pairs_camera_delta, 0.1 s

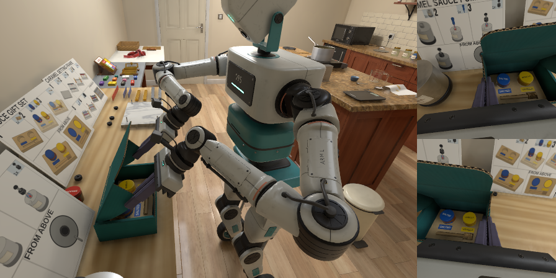R -250 54 774, -73 63 25, -17 -52 84, 2. L -208 170 592, -73 64 23, -23 -54 81, 2. Base. Camera 1450, 4 -84 -54

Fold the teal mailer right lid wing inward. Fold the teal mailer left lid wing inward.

R: position x=+4 y=+5 z=+4 rotation rx=-0.6 ry=-1.8 rz=+2.8 grip=-2 | L: position x=+3 y=+5 z=+5 rotation rx=-0.4 ry=-1.5 rz=+2.3 grip=-2 | base forward=+0 left=+0 turn_left=+0.0
